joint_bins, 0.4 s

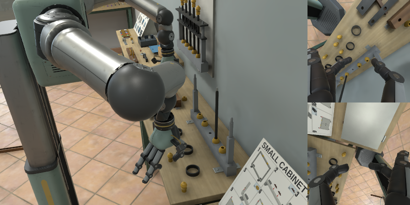R joints 81 69 -107 136 -73 -21 -48, 316 -296 999, 0 0 -100, -93 -37 0, 44, tips 0 -32 129, 23 96 135, 0 30 131, -23 102 129. L joints 92 52 -113 112 -64 -6 8, 471 244 1008, 4 -9 -100, 77 64 -2, 48, tips 0 41 145, 23 -99 132, 0 -25 147, -23 -102 129. Torso joints 909. Base. Camera 178 -1009 1618, 14 87 -48, 98 -20 -8

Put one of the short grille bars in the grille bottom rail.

127 128 128 127 129 127 127 89 128 128 128 128 128 128 128 128 128 128 128 128 145 148 123 119 118 144 93 58 128 117 128 128 128 128 128 131 128 128 128 128 130 128 128 128
